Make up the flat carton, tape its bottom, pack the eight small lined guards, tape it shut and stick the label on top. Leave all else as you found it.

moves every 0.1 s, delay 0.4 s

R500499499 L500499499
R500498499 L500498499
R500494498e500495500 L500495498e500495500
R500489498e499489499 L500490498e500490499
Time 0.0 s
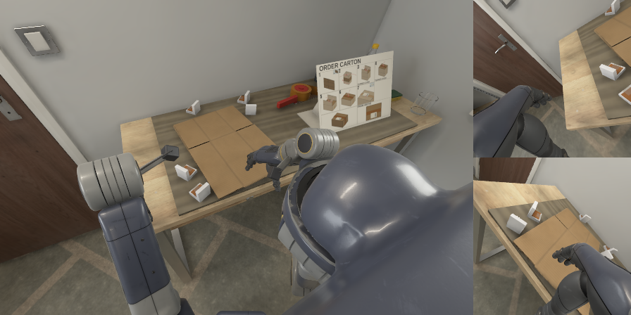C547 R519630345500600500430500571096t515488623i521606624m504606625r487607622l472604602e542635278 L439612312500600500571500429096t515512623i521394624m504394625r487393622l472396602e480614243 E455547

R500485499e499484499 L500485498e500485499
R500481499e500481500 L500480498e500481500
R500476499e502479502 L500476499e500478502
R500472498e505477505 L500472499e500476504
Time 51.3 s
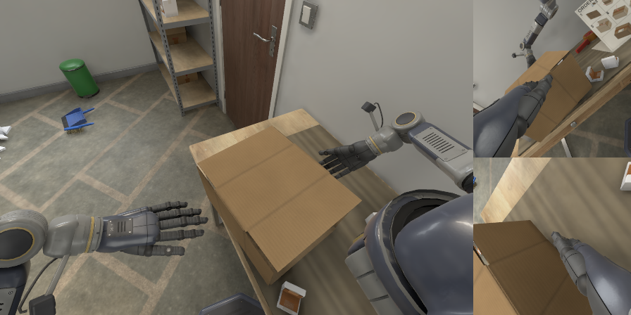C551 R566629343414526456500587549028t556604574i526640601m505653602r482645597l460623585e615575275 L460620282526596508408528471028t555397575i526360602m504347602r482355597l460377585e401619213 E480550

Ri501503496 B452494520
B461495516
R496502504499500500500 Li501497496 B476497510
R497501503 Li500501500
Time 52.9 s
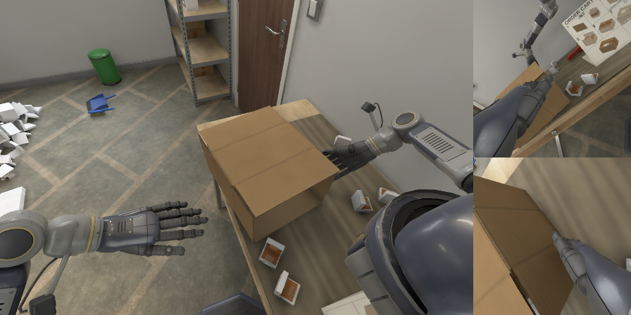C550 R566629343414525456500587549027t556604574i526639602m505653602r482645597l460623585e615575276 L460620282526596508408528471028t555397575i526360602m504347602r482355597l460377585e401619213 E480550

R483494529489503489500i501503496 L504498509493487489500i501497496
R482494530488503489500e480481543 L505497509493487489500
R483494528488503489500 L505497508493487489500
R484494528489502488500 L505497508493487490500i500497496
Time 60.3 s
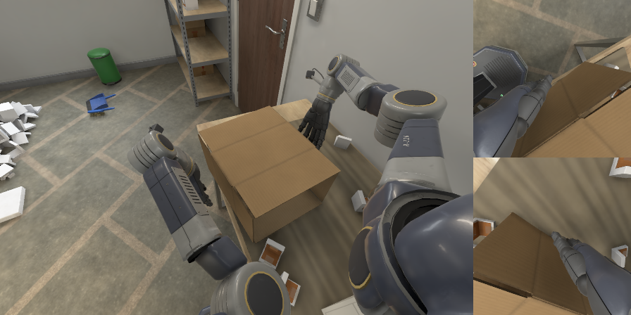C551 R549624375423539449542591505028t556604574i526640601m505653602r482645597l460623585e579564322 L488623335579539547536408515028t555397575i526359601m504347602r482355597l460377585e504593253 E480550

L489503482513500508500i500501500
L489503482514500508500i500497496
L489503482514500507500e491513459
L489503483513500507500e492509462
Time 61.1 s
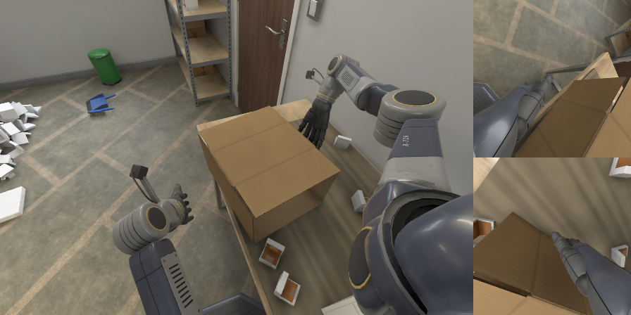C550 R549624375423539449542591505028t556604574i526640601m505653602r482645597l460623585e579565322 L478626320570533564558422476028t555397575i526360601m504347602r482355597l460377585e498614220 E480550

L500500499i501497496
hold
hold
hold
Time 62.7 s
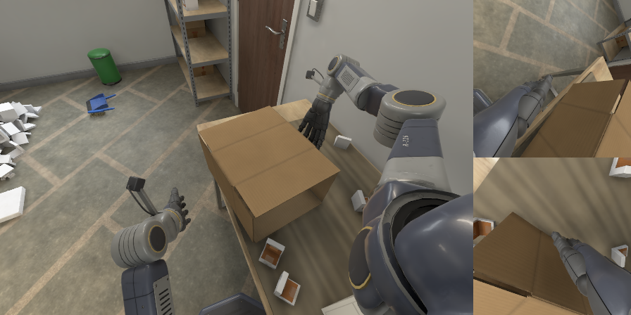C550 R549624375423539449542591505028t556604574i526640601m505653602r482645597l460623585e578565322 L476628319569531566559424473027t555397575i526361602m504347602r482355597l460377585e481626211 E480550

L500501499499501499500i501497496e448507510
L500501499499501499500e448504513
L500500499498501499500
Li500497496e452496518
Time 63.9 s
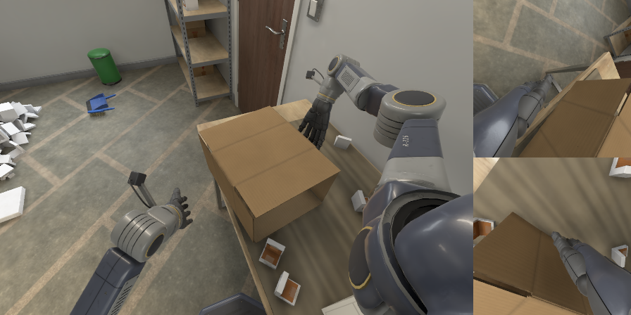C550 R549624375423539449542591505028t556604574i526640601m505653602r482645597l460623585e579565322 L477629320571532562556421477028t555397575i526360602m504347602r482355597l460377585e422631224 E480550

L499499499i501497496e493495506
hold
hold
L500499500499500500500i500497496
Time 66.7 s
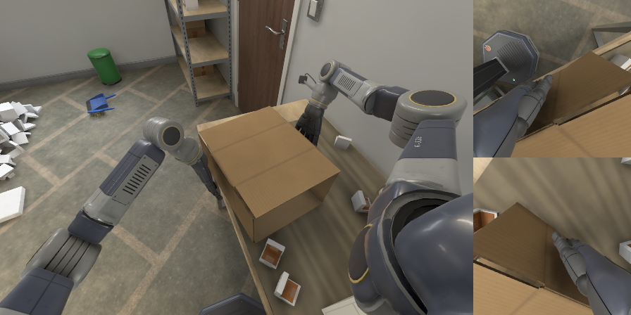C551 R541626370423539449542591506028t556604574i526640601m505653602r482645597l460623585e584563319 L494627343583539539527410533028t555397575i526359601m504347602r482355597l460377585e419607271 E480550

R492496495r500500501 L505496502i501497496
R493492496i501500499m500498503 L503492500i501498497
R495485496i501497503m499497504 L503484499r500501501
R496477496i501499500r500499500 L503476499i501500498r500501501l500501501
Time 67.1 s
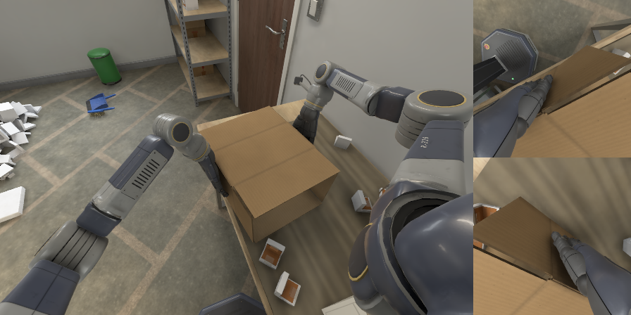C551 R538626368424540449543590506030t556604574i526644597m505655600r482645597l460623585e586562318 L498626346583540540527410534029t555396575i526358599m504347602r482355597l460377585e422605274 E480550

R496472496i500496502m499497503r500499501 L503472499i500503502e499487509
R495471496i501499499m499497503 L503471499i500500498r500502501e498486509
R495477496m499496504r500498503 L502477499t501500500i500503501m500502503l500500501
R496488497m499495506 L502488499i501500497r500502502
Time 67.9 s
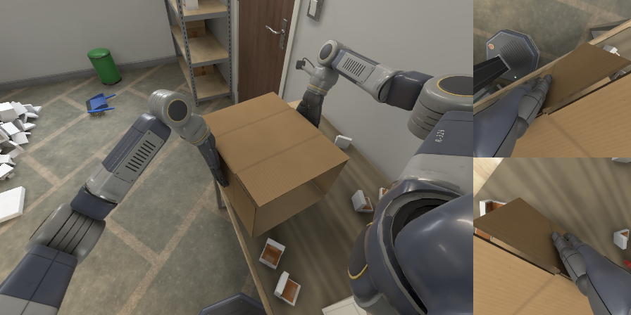C551 R537612367424541449544590506031t556604574i527645594m504655599r482647596l460623585e588555316 L499612346582541539528410534030t555396574i527356596m504345600r482354595l460377585e422598279 E480550

Lt501501501i499501503
L502498499t500500501i499501504r500503503
Ri501501500m500494507 Lm500504505r500503504
Ri501500500r501496504 Lt500500501
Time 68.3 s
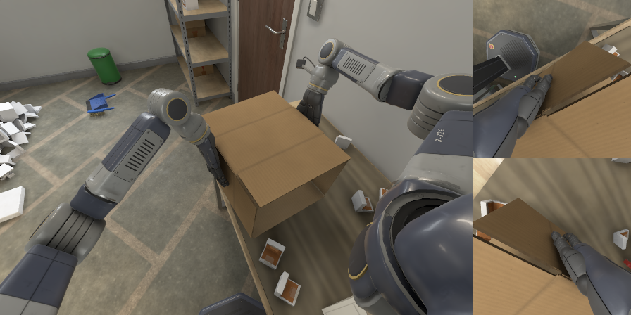C551 R537612367424540449543590506030t556604574i527644594m504655600r482646596l460623585e588555316 L499612346583541539528410534031t555396574i527356593m505344600r482354595l460377585e422597279 E480550

Ri500499502m500494506 Lt502501500i500502503m500505506
Ri500497503m500493507r501496505 Lm500506506
R491495495499502502500i500497503m499494506r500497504 L497494500502501498500t501500500r500504504
R485489494499503502500i500497503m499494507 L490489502502502498500t499500500i499503503r500504504
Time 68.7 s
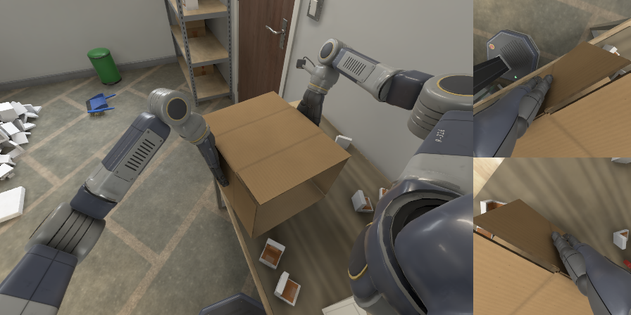C551 R537612367424541449544590507030t556604574i527645595m504654601r482645596l460623585e588555316 L499612346583541539528410534031t556396575i527355595m504345600r482354596l460377585e422597280 E480550

R479488493499504502500i500498502r500496504e499494500 L483488503501504497500t499499500
R474492492499506503500i499499502e500496500 L478492504501506497500t500500499m500505506
R472495491499507503500m500494506 L475494505501506497500t500499500m500505506r500503504
R471495491499507503500i499498503 L475494505501506497500t499500500r500504505
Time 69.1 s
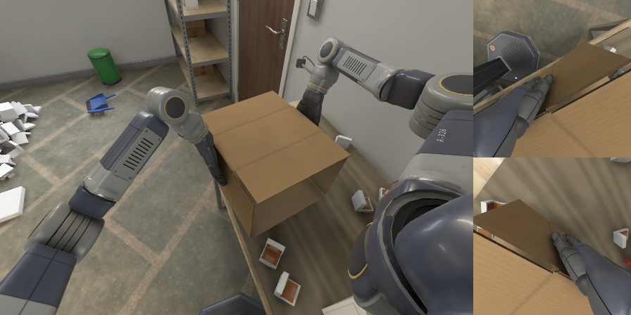C551 R536611367424541450544589506029t556604574i527643596m504654601r482645597l460623585e588554316 L497611346583541538529410533031t557397575i527355596m504346601r482355597l460377585e422597279 E480550

R471495491499507503500i500497504 L476494504501506498500t499500500m501506507r500504505
R471495491499507503500r501496505 L476495504502506498500t499500500
R471495491499507503500e498498501 L476495504502506497500i499503503
R471494491499507503500i500498502 L476495504501506497500t499499500m501505506r500503504
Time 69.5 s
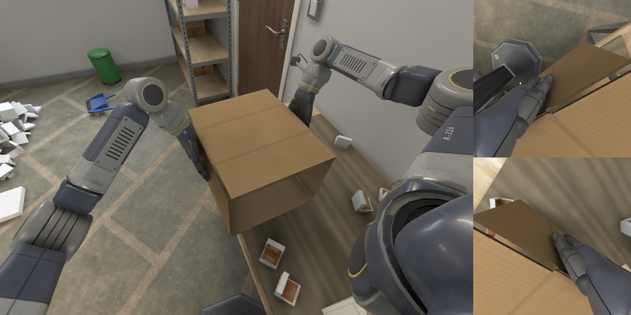C551 R528608365420541456545589503030t556604574i527644596m504654602r482645597l460623585e589551315 L488609348586541531531410532031t557396574i527356596m504346601r482355597l460377586e418594279 E480550

R471494491499507503500i499497503m500494506 L476494505501506497500t499499500i500503504
R471495492499507503500i499498502r500497504 L476494504501506497500t501500500m500505505r501505505
R478496493499505503500m500494506 L484496502501504497500m500506506r501507507
Rr501496504 Lm500505505
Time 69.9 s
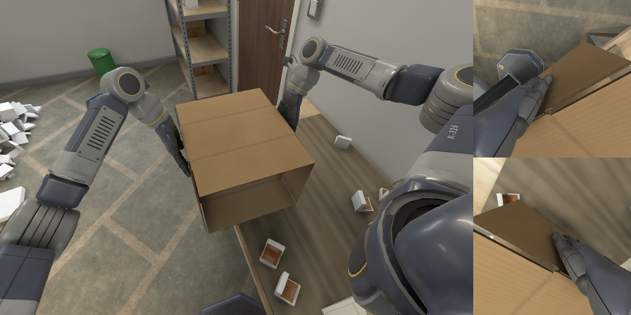C551 R517607363416541465545589499029t556604574i527644597m504653602r482645598l460623585e589550315 L474607349589541521535411528031t556397574i527356596m504346601r482355597l460377586e414592279 E480550

Rr501493507 L503498499t501500500m500506506r500503503
Rr501494506 Li499502502
R494498497m500494507r500498502 Lr500502502
hold
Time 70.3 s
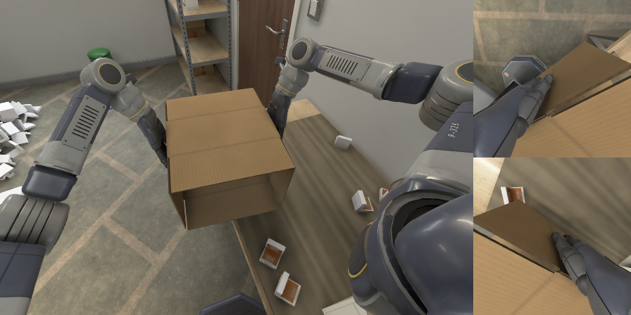C551 R509606361414541471545589495029t556604574i527643597m504653602r482645598l460623585e589548315 L465606351590541515536411526030t557396574i527357597m504346602r483356598l460377586e412588280 E480550

Rm500494506 Lt498499500
Rm500494506 B500501499
B501501498
Rr501497502 Lt501500500 B501502496
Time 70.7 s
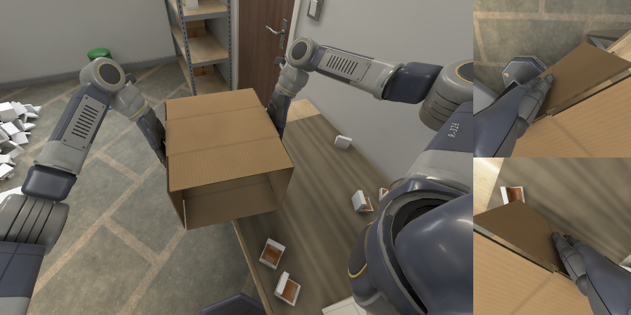C551 R509606361414541471544589495029t556604574i527643597m504653602r482645598l460623585e588548315 L465606351590541515537411526030t557397574i527357597m504347602r482355598l460377586e411587280 E480550

Li499502502 B502503494
Lt499500500 B502505493
Rr500498502 B502505492
Rr500499502 B503506490
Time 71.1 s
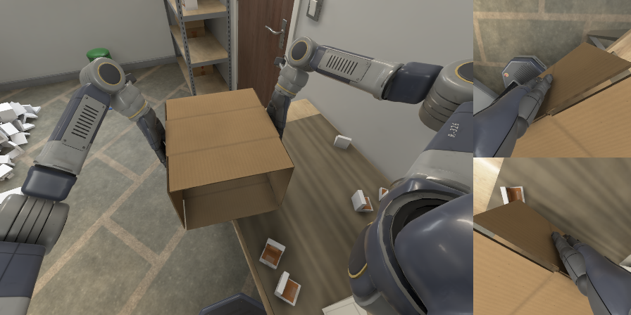C551 R508605361414541471544589495029t556604574i527644597m504653602r482645598l460623585e589548315 L465606351590541515537411526029t556396574i527357597m504346602r482355597l460377586e412587280 E480550

B504507488
B504508487
Rm500494507r500497503 B504508487
Ri500497503 B504508486
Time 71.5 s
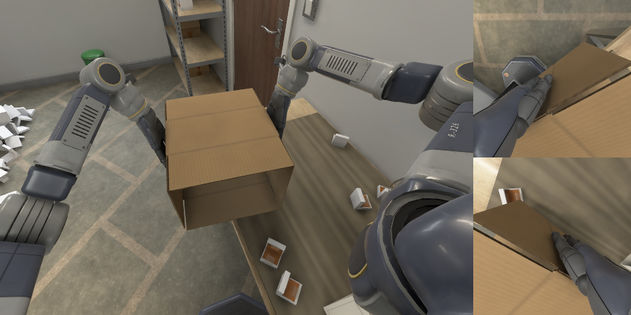C551 R508606361413541471544589495029t556604574i527644597m504653602r482644597l460623585e589548315 L465606351590541515537411526029t555396574i527357597m504346602r482355597l460377586e412587279 E480550

B504508485
Rr501497504 B504509485
Rm500494506 Lm501507507 B505510484
B505510484
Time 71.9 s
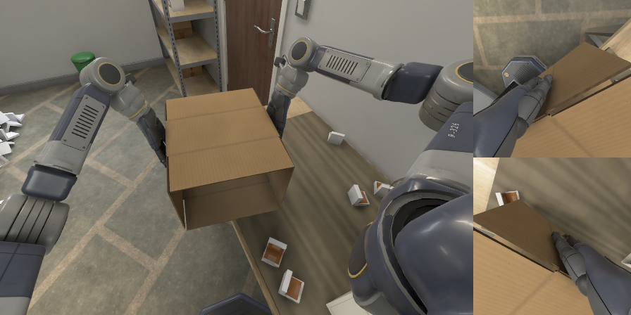C551 R508606361413541472544589495030t556604574i527644596m504654602r482645597l460623585e589548315 L465606351590541515537411526029t555396574i527357597m504346602r482355597l460377586e412587279 E480550

B505509484
Rr500497503 B504509484
Ri500497503 B504509484
R495498497 Lm500507508 B504509485
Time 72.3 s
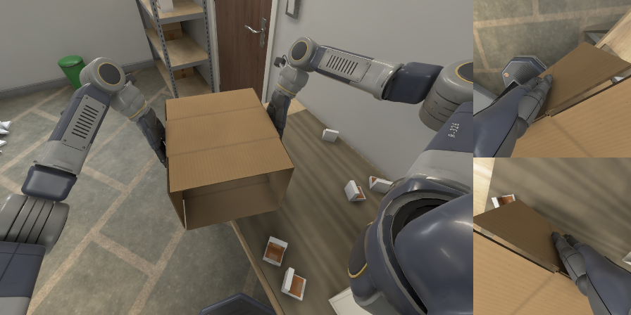C551 R508606361413541472544590495029t556604574i527643597m504653602r483645598l460623585e588548315 L465606351590541515537411526029t555396574i527357597m504347602r482355597l460377586e412587279 E480550

Ri499497504 B505508486
Ri499498503 B504508487
B504508488
Rr500498503 B503507488
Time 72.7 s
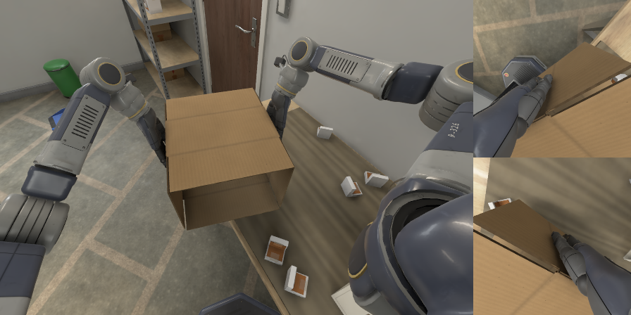C551 R508606361413541471544589495029t556604574i527643597m504653602r482645598l460623585e589548315 L465606351590541515537411526029t555396574i527357597m505347602r482355597l460377586e412587279 E480550

B503506489
B502505491
Rm500494507r500499502 B502504493
Ri500497503r500498502 Lm500507507 B502503494
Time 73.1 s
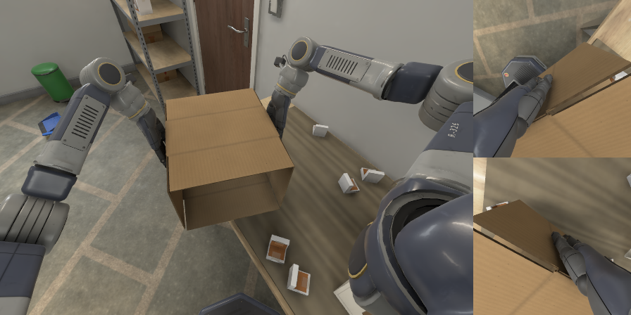C551 R508606361413541471544589495029t556604574i527644597m504653602r482645598l460623585e589548315 L465606351590541515537411526029t555396574i527357597m504346602r482355597l460377586e412587279 E480550

B502503496
Rm500495506 B501502498
hold
B500501498
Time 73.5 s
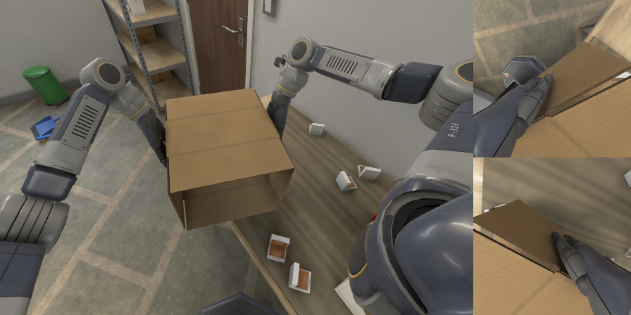C551 R508605361413541472544589495030t556604574i527644597m504654602r482645597l460623585e589548315 L465606351590541515537411526029t555396574i527357597m504346602r482355597l460377586e412587279 E480550

B501502497
Rm500494506r500499500 L504498498501500497500 B501502495
Rm500494505r500499500 B502503494
Ri500498502m500495504r500499499 B502505492
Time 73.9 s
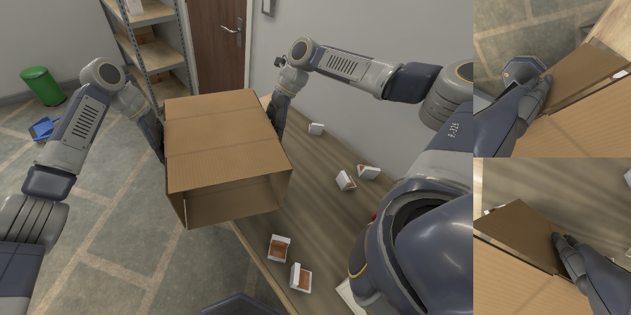C551 R509606361414541471545589495029t556604574i527643597m504654602r482644599l460623585e589548315 L465606351590541515537411526029t555396574i527357597m504347602r482355597l460377586e412587280 E480550

Rm500495504r500500498 B503506491
Rm500494505r500501497 B503507489
Rm500493506r500502496 B504507487
Rr500502495 B504508486
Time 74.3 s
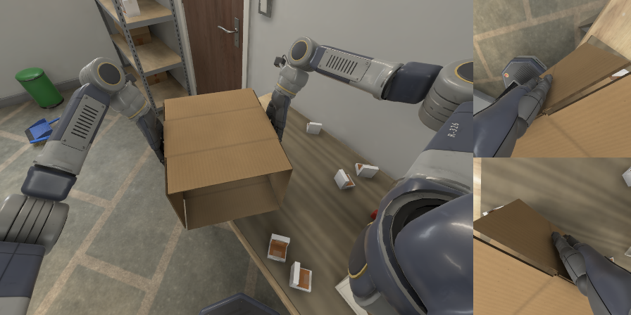C551 R508606361414541471544589495029t556604574i527643597m504653602r482644599l460623585e588548315 L465606351590541514537411525029t555396574i527357597m504347602r482355597l460377586e411587279 E480550

Rm500495506r500503494 B504509486
Ri500498503m500494507r500503494 B504509485
Rr500499501 B505509484
Rm500493507r500499503 B505509484
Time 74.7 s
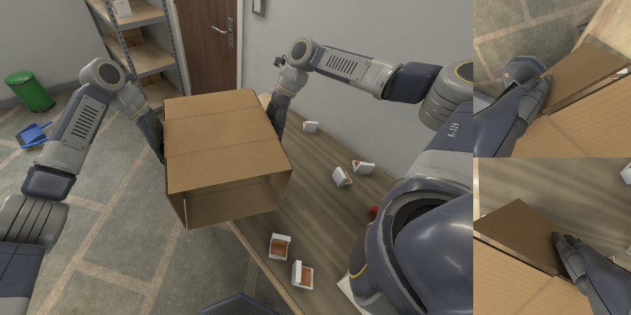C551 R508605361414541471544589495029t556604574i527643597m504653601r482645598l460623585e589548316 L465605351590541515537411525029t555396574i527357597m504347602r482355597l460377586e412587279 E480550

Ri500497503r500498504 Lm501506507 B504509485
Ri500498503m500493508r500498503 Li500501502 B504509485
Ri500497504 B505509485
Ri499497504 Lm501505506r500502502 B505509485
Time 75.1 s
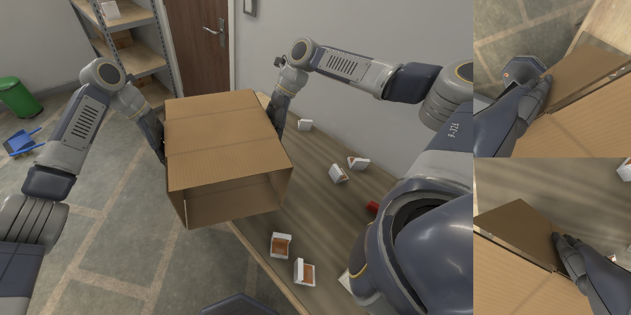C551 R508605361413541472544590495030t556604574i527645596m505654600r482647594l460623585e589549316 L465605351590541515537410525029t555396574i527357597m504347602r482355598l460377586e412587279 E480550

Ri499494506m500493508 Lm501505505 B504508486
Ri499494507m500493508r500499502 Lm501506506 B503507487
Ri499495505 L504498499r500502503 B503507489
Ri499496504m500493508r500498502 Li499501501 B503506490
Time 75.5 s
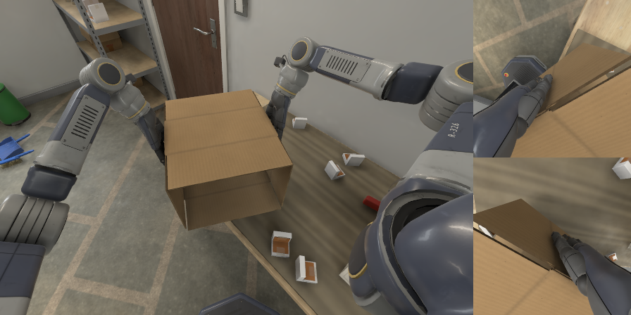C551 R508605361413541472544590495030t556604574i527644596m505654601r482646596l460623585e589549315 L465605351590541515537410525030t555396574i527356597m504346602r482355598l460377586e412587279 E480550

Ri499497502r500497503 B503505492
Lm500505505r500501501 B502504493
Ri499498501m500495506r500499500 Lm500505504r500502502 B501503495
Ri500498500 Lm500505503 B501502497
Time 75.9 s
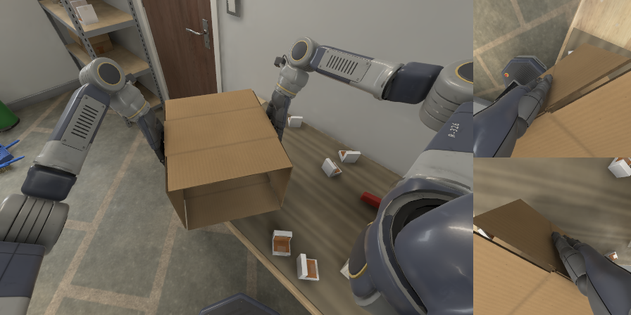C551 R508606361413541472544589495029t556604574i527643598m505653602r482645597l460623585e589548315 L465605351590541515537411526029t555396574i527356597m505347603r482355598l460377586e412587279 E480550

Lm501504502r500501501
Rr500498502 Lm501503501 B500501499
Ri500498501m500494507 Li500501501m500505503r500502502 B500501497
Ri500500499m499494505r500499502 Li500501501 B501503495
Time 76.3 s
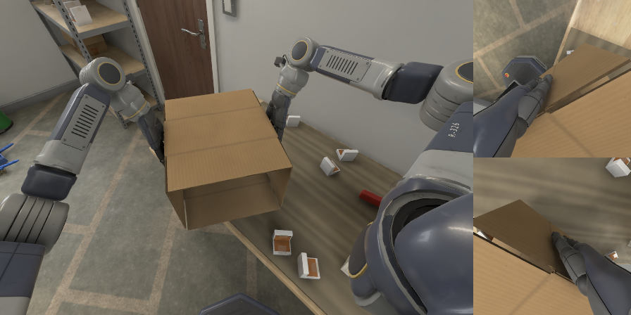C551 R509606361414542472545589495029t556604574i527643598m504653603r482644598l460623585e589548315 L465606351590541514537411526029t555396574i526356597m504347603r482355598l460377586e412587279 E480550

Ri500501499m499494506 Lr500503503 B502504493
Ri500498503m499495505 Li500502503r500503504l500500499 B503505491
Ri500501499m500493506r500499502 Li500503503m500504505 B504506490
Ri500500501 Lm500504506 B504507488
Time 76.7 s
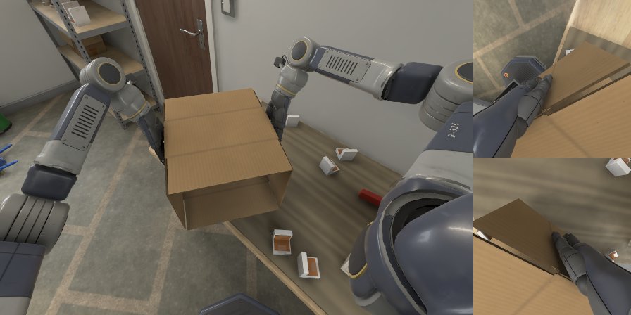C551 R508606361413541472544590495029t556604574i527643596m505654602r482644597l460623585e588548315 L465605351590541515537410525030t555396574i526355596m505347600r482354596l460377585e412587280 E480550

Lr500502503l500500501 B504508487
Rm499494506r500499501 Lm500505506r500502502l500500501 B504509486
Ri500497504m499493508r500498502 Lm500507508 B504509485
Ri500496505m499492509 Li500503503m499505506r500503503 B504509484
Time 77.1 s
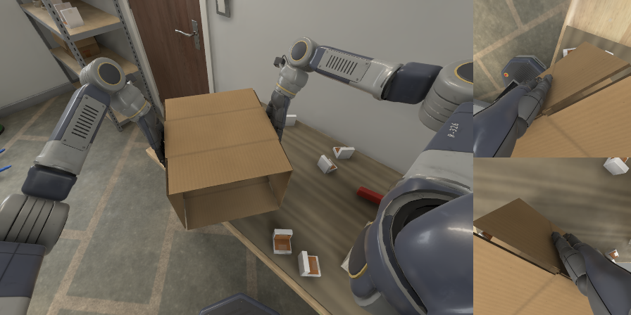C551 R508606361413541471544590495030t556604574i527644595m504654600r482646597l460623585e588549315 L465605351590541515536410525030t555396574i527356596m505347600r482354597l460377584e412587279 E480550

Rr500499501 Lm499505506 B505509484
Ri500496505r501498502 Li500503503r500504504 B505509484
Rm500491509r501498502 Li500503504m499506507 B504509485
B504509486
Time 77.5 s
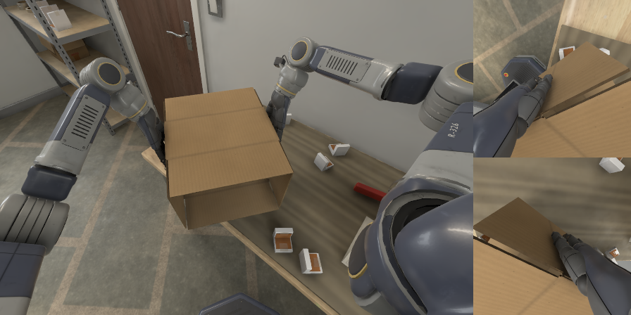C551 R508605361413541471544590495030t556604574i527644595m504654600r482646596l460623585e589549316 L465605351590541515536410525029t555396574i527356596m505347601r482354597l460377585e412587279 E480550

Ri500496504 Lm500505506 B504508487
Rm500491509 B504507488
B503506489
Rm499491509 Li501503503 B503506490
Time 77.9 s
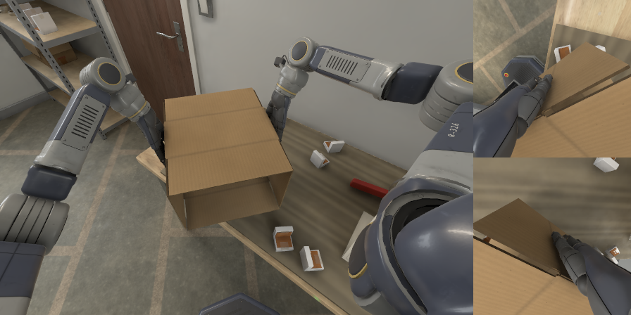C551 R508606361413541472544590495029t556604574i527644597m504653601r482645597l460623585e589549315 L465606351590541515537411526029t555396574i527357596m504347602r482355597l460377585e412587279 E480550

Lr501503504 B502505492
Rm499492509 B502503494
Ri499498503 Lm499505506 B501502497
Rm499493508 Li500503504r500503503
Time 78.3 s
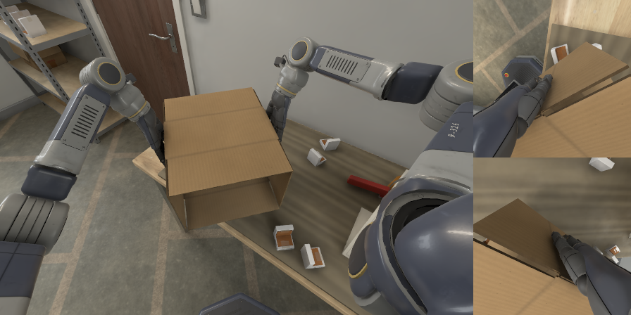C551 R509606361413541472544589495029t556604574i527643597m505653602r483645598l460623585e589548315 L465606351590541515537411526030t555396574i527356597m504346602r482355597l460377585e412587280 E480550

Lm499505505 B500501499
Ri500498502m499493507 Lm499504505 B501501497
Rm500492508 Li500502503m499504504r500504503 B501503495
Li500502502m499506506r500504504 B502504493
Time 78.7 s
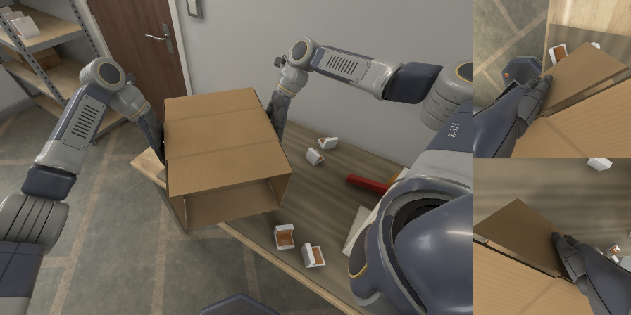C551 R508606361413541472544589495029t556604574i527643597m504653602r483644598l460623585e589548315 L465606351590541515537411526030t555396574i527356597m505346602r483355597l460377585e412587280 E480550

Rm500493507r500499501 Lm499510509 B503505491
Ri500497503 Li500503503m499505505 B503506490
Lm499504503 B503507488
Lm499503502 B504508487
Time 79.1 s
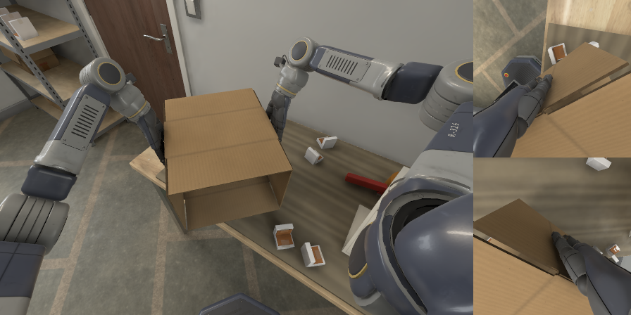C551 R508606361413541472544589495029t556604574i527644597m504653602r482645597l460623585e588548315 L465605351590541515537411526030t555396574i527356597m504346602r483355597l460377585e411587279 E480550

Li500501501m499503502r500501502 B504509486
Rm500492508 Lm500503501 B504509485
Rr500498502 B505509484
Li500501501m500504501r501501501 B505509484
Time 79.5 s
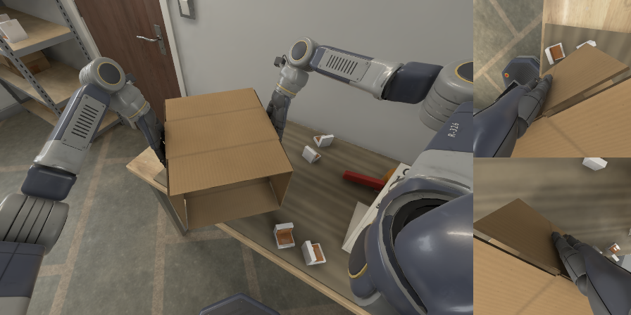C551 R509606361414542472545589495030t556604574i527644596m504654601r482645597l460623585e588548315 L465606351590541514537411526028t555396574i527358598m504348604r482357599l460377585e412587279 E480550

Rr500499502 Li500502502m500505503 B505509485
Rr500498503 Lm500501500 B504509485
Rr500499502 Lm500503504r500503503 B504509486
Rm499493508r500499501 B504508487
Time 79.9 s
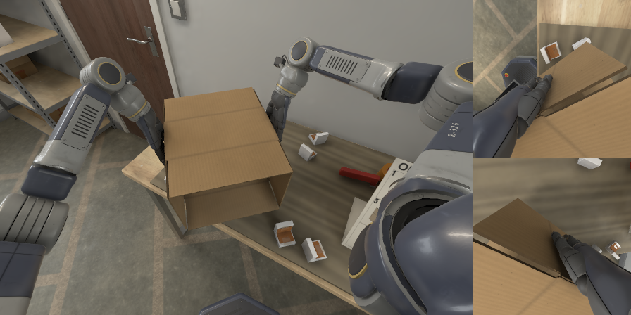C551 R508605361413541472544589495029t556604574i527643597m505653602r482645597l460623585e589548316 L465605351590541515537411526029t555396574i527356597m504347601r482355597l460377585e412587279 E480550

Rr500498502 Lm499504506r500504504l500500499 B504507488
Rr500497503 Li499504504l500501500 B503506489
Rm499493507r500499501 Lm500505506l501500500 B503505490
Lm500503504r500504504l500499500 B502504492
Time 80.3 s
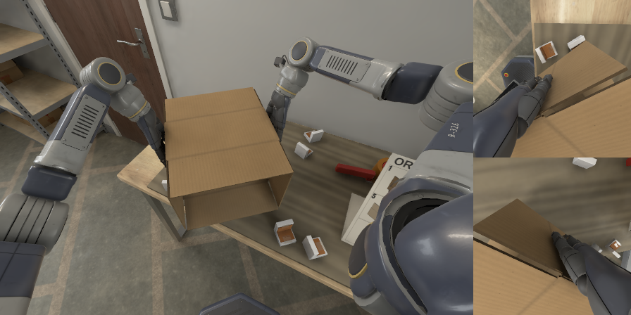C551 R508606361413541472544590495029t556604574i527643597m505653602r482645598l460623585e589549315 L465605351590541515537410525030t555396574i527356595m504346599r482354596l460377585e412587279 E480550

Rm500494506 Li500504505m500503504r500504505 B501503495
Rm500493507 Lm500504505l500501501 B501502497
Lm500505506l500500499
Ll500500499 B500501499
